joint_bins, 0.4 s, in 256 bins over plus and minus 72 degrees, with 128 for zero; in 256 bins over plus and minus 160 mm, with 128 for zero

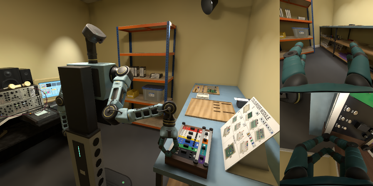R joints -48 3 92 110 35 -106 -5, -125 -584 927, -24 -7 -97, 28 -96 0, 13, tips 18 -14 130, 19 15 130, -19 6 128, -19 -4 128. L joints -9 34 -80 37 48 96 89, 204 261 733, 83 -54 10, -55 -84 4, 112, tips 19 66 131, 19 -66 131, -19 -66 131, -19 66 131. Torso joints 767. Base. Camera -698 -720 1401, 86 42 -28, 44 -90 -2

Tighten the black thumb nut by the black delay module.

128 128 128 128 128 128 128 45 127 106 138 128 160 147 128 154 145 128 103 145 128 128 128 128 128 128 128 255 128 128 128 128 128 128 128 128 128 128 128 128 128 128 128 128
